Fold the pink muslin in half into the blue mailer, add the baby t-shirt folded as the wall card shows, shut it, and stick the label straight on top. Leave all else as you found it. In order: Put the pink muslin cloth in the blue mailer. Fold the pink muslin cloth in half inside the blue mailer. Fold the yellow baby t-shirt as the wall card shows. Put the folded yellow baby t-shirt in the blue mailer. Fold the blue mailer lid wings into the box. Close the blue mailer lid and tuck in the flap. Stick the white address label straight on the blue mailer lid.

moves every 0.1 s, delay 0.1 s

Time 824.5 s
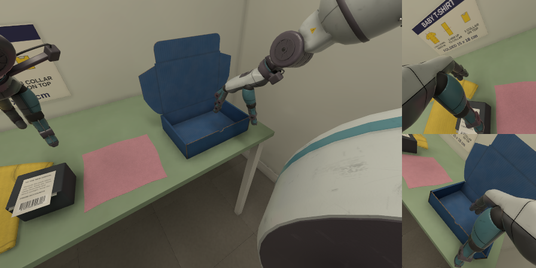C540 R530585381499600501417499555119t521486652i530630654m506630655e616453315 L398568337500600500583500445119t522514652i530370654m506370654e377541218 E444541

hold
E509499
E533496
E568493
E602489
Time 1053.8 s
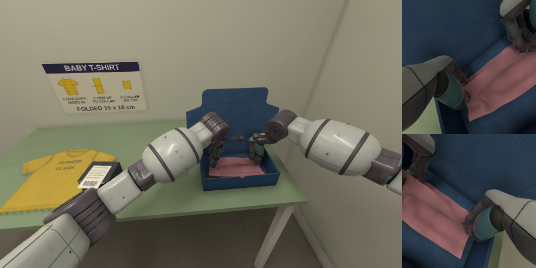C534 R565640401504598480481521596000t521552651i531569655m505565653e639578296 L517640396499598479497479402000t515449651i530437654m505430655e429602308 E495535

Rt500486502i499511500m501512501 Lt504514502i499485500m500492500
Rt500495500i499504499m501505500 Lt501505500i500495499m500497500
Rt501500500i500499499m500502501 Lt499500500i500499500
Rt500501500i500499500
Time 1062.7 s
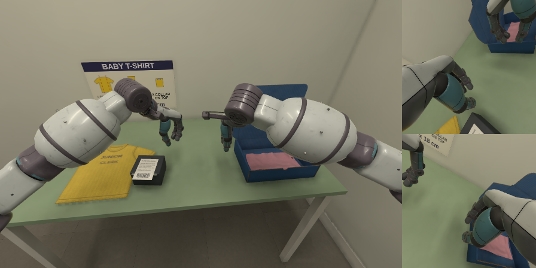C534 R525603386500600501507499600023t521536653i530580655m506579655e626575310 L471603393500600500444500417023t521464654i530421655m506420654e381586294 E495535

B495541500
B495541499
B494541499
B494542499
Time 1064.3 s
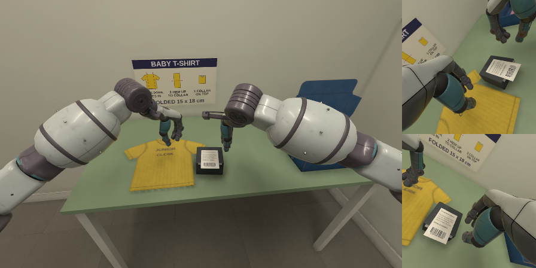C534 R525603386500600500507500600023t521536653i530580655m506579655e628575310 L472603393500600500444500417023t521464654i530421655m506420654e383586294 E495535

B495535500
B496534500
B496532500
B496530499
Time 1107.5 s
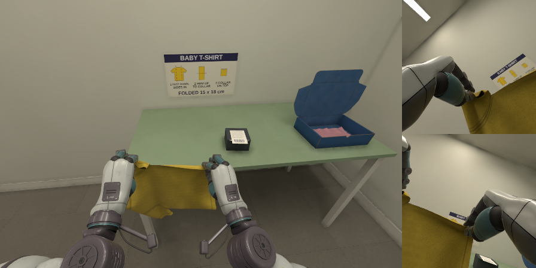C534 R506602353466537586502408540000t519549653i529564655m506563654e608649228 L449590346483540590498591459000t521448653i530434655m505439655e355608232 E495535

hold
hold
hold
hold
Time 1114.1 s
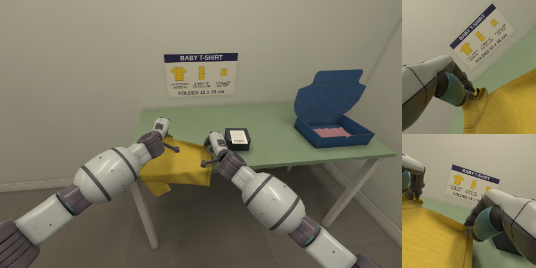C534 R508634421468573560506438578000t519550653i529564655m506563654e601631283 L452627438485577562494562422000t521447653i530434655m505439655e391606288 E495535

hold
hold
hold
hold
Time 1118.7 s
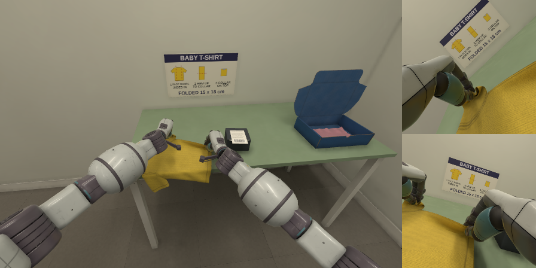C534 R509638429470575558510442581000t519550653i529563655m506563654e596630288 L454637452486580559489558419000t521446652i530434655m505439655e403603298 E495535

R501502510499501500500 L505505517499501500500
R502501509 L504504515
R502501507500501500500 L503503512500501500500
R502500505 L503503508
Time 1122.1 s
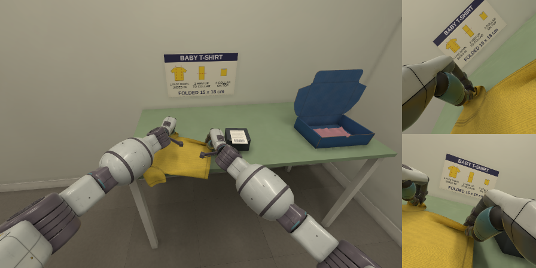C534 R510639434471576558512443581000t518550653i529563655m506563654e594629290 L456638459487580559488557419000t521445652i531432656m505440655e410600303 E495535

R500499497503499500500 L498489486502499499500
R500500496503499499500 L498488483503499499500
R500499496503499499500e503502496 L497489480503499499500
R499500495503500499500e501504494 L497491478504499500500
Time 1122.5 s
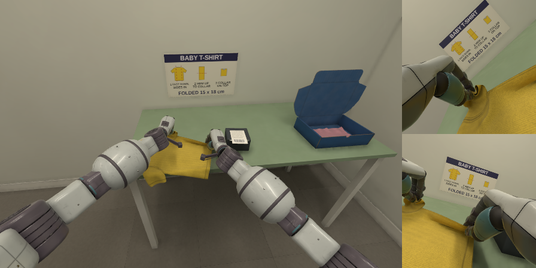C534 R510639432470574561510439579000t518550653i529563655m506563654e594631288 L456633452487578562489561421000t521445652i531432656m505440655e402603297 E495535

R500499495504500500500e499506492 L496490478504500500500
R499500494505500500500e497508491 L497493476504500499500
R499500494505500499500e497508491 L497493476504500499500
R499500495504500499500e495509491 L497496476505500499500
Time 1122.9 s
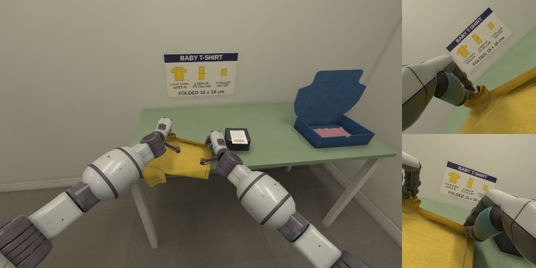C534 R510639430471570565510434575000t518550653i529563655m506563654e594633285 L454629442488574566490566425000t521445652i531432656m505440655e395608289 E495535

R499500495504500499500e495509491 L497499476505500500500
R499501495504500500500e495509490 L496503476504500500500
R499500495505500500500e494509490 L497504476504500499500
R499501495505500499500 L497507476504500499500
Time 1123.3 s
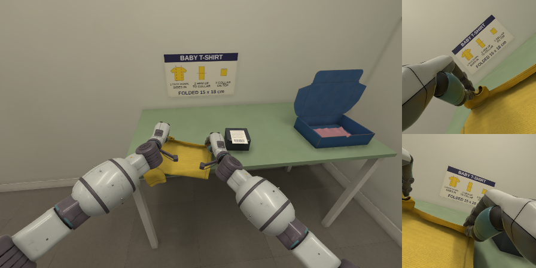C534 R509638428471566569510430571000t518550653i529563655m506563654e592637281 L453629432488570571491570430000t521445652i531432656m505440655e389613280 E495535

R499502495504500499500 L497511476504500499500
R499502495504500499500 L497511478504500499500
R499502495504500500500 L497513479504500500500e495513479
R499501495503500500500 L498513482504500500500
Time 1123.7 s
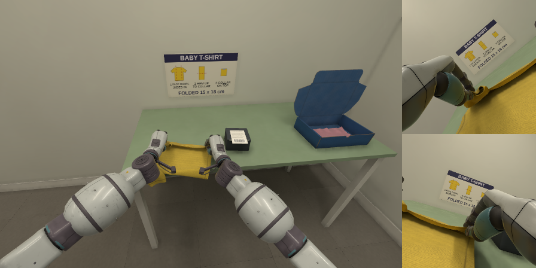C534 R509639426472562573509426566000t518550653i529563655m506563654e590640276 L452634423489566575491574434000t521446652i531432656m505440655e387620271 E495535

R499502496502501500500 L498514485
R500503497502500500500 L499514489502500500500
R500501498502500500500 L499510493
L500506497
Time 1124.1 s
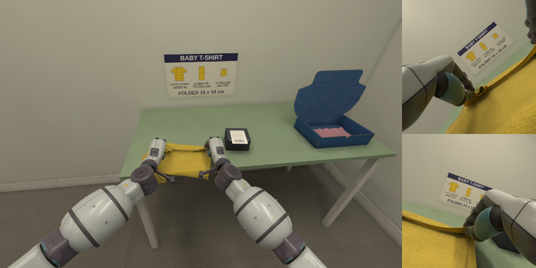C534 R509640425472560575509424564000t518550653i529563655m506563654e588642274 L451639418489563577491576436000t521446652i531432656m505440655e387624265 E495535

hold
R500501500 L500501500
hold
hold
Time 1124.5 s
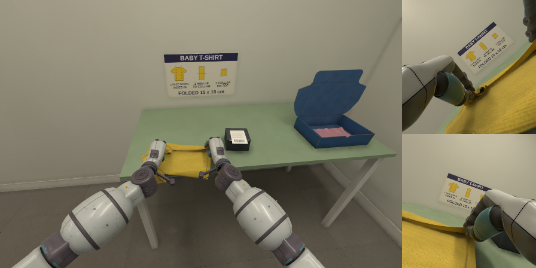C534 R509640425472560575509424564000t518550653i529563655m506563654e587643273 L451639418489563577491576436000t521445652i531432656m505440655e387624265 E495535

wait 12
Rt506526490i500481492m501493496 Lt503477490i498520491m502507495
Rt505510495i501496497m500502498 Lt502493496i499507496m501497498
Rt504494500i502511501m500510500 Lt500510500i499492500m501487500
Rt505489501i502509499m500512500 Lt500516501i500491499m500484500
Rt504487502i501513500m500511501 Lt499517502i500493499m501486501
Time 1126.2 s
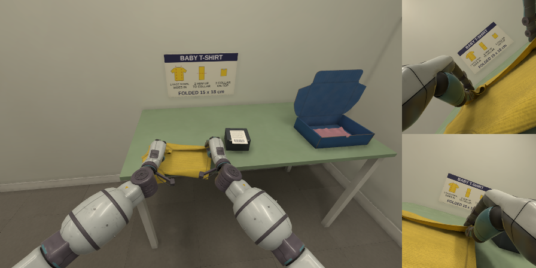C534 R509640425472560575509424564000t518550652i529566655m506568654e587643273 L451639418489563577491576436000t522447652i530429655m506435654e387624265 E495535

Rt501492501i501508500m500505501 Lt500510501m500493500
Rt500498500i501504500m500501500 Lt500502500i500499500m500499500
Lt500499500i500501500
Ri500499500 Li500501500
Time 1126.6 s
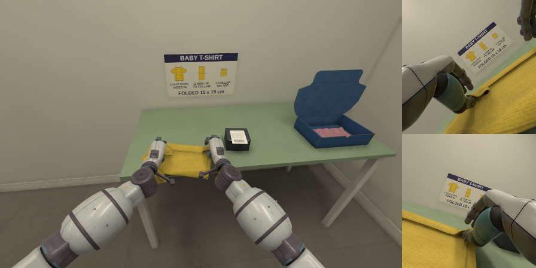C534 R509640425472560575509424564018t521539653i530577655m506577654e587643273 L451639418489563577491576436018t521461653i530423655m506423654e387624265 E495535

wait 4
R499500497 L499500497
R499500495 L499500494
R498500492 L499500491500500499500
R498499490 L499499489
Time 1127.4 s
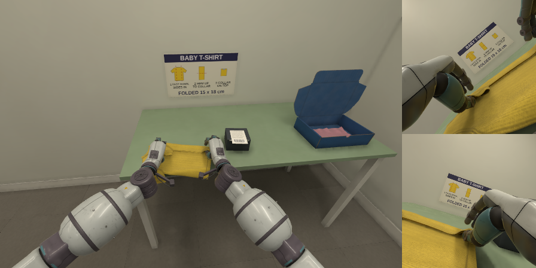C534 R509640423472560575509424564018t521539653i530577655m506577654e588643272 L451639416489563577491576436018t521461653i530423655m506423654e386625263 E495535

R498499487 L498499487e491499492
R498498486 L497499486
R498499486500499499500 L498499486
R498497486 L499498486
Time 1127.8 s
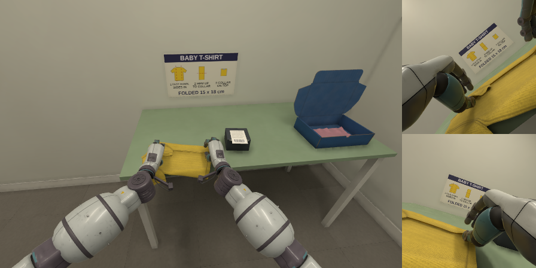C534 R508639418472560575509424564018t521539653i530577655m506577654e589645268 L450639410489563577492576436018t521461653i530423655m506423654e383624259 E495535

R498496487500500500500e507500494 L498496486
R498494487 L497494487
R498493488 L498493488
R498494488 L499494489
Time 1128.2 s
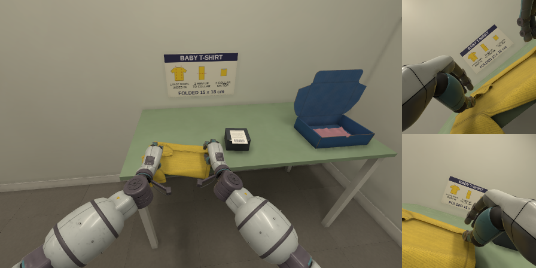C534 R507637412472560575508424564018t521539653i530577655m506577654e592645266 L449637405489563577492576436018t521461653i530423655m506423654e379624256 E495535

R499494491 L499494491
R500495494 L499495494
hold
hold
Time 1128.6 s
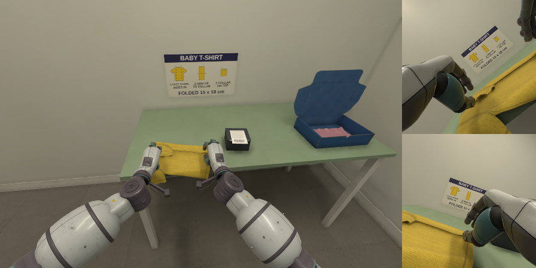C534 R507635409472560575508424564018t521539653i530577655m506577654e593645265 L449634401489563577492576436018t521461653i530423655m506423654e378623254 E495535

hold
hold
R499499496502500499500t500498500i500502500m500502500 L500498496502500499500t500502500i500498500m500498500e497500497
R499497491503500497500t500495500i500505500m500505500 L500497491503500498500t500505500i500494500m500495500
R499497485504499496500t500492500i500508500m500508500 L499497485504500497500t500509500i500491500m500492500
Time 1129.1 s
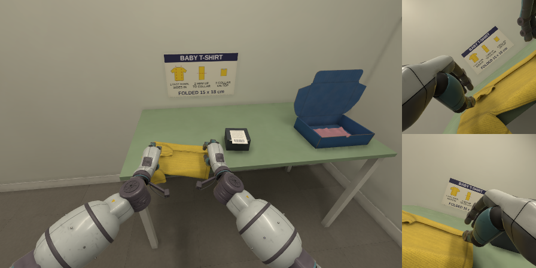C535 R506635408473559576507423563020t521538653i530578655m506578654e593646263 L449634400490562578493577437020t521462653i530422655m506422654e377623252 E495535

R499496482506499494500t500490500i500510500m500510500 L499496482505500497500t500511500i500490500m500490500
R498498479507499493500t500489500i500511500m500511500e504505482 L499498479507500496500t500511500i500489500m500489500
R498498478508499493500t500488500i500511500m500511500e504505480 L499498478508500496500t500511500i500489500m500489500
R499499478508498493500t500488500i500511500m500511500 L499500478508499496500t500511500i500489500m500489500
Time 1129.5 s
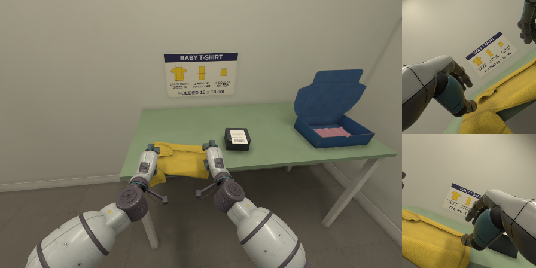C534 R506633401476555580501418557041t521528653i530588655m506589654e594647258 L449632394492557582496582442042t521473653i530411655m506411654e376626246 E495535

R498501478508498493500t500488500i500511500m500511500 L499500479508499496500t500512500i500489500m500489500
R498501479508500494500t500489500i500511500m500511500 L500502479508500496500t500512500i500489500m500489500e503511477
R498502479509501496500t500489500i500511500m500511500 L500503479509500497500t500511500i500489500m500489500e502509478
R498504478510502499500t500491500i500509500m500509500 L500505478510500498500t500510500i500490500m500490500
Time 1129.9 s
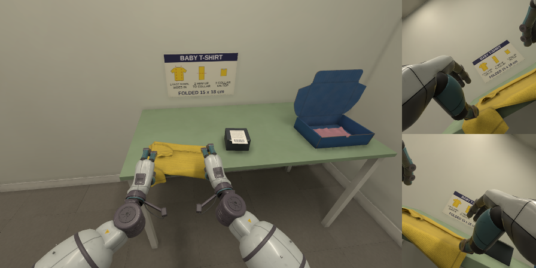C534 R506633391480547586491412546073t521512653i530604655m505605655e593652245 L449632384495547588501588453073t521489653i530395655m506395654e377632233 E495535

R499507477510503501500e474515461 L500507478511501500500
R499511477510504502500 L499511478511501500500
R499513479511504502500 L500513479511501500500
R498515481511503502500 L501516481510501500500
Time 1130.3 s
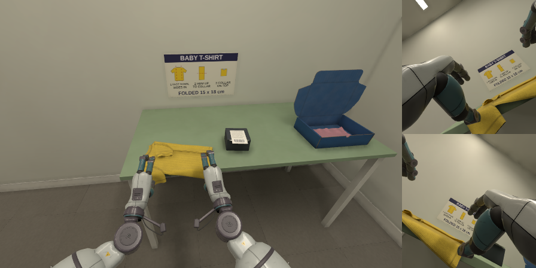C534 R506635382484534593494406533087t521505653i530611655m505612654e587656232 L449635375497533594502594467089t521497653i530387655m506387654e379635225 E495535

R499515485511503501500 L500516485510501501500
R498515489510503501500 L499517489510501501500
R498517493509503501500 L499518494510501500500
R498519497509503501500 L499522497509501500500
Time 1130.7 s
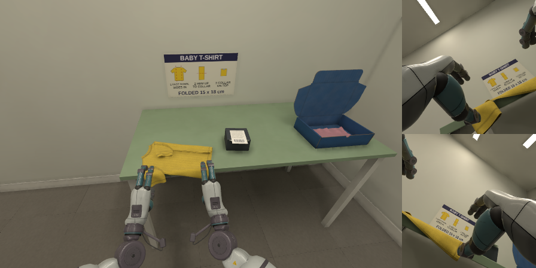C534 R505641376487519597497402519087t521504653i530611655m505612654e591655234 L449641369498519598500598481090t521497653i530387655m506387654e380636223 E495535

R498521499508503501500 L499525499508500500500
R498522500507502501500 L500526499507500500500
R498522499506501501500 L500526499506500500500
R499517500505501500500 L499522499504500500500
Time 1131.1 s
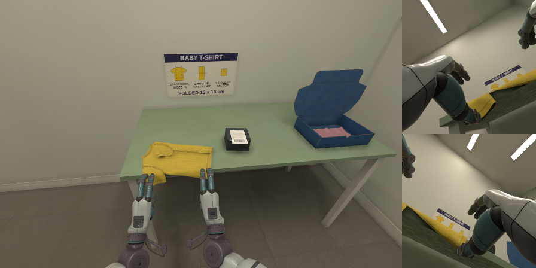C534 R505649375490507599499400507087t521504653i530612655m505612654e589654239 L448650368499507600500600493090t521497653i530387655m506387654e384639226 E495535

R499514500503501500500 L500516500503499500500
L500508501
R500503500 L500503501500500500500
L500499500
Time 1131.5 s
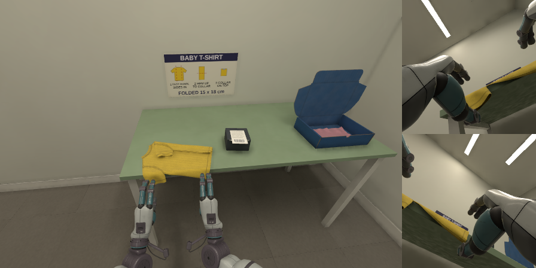C534 R504653375491503600499400503087t521504653i530612655m505612654e588654241 L448656368498503600500600497090t521497653i530387655m506387654e387640228 E495535

hold
L500500500
R500499503 L499500503
R500499507e495501502 L499500506
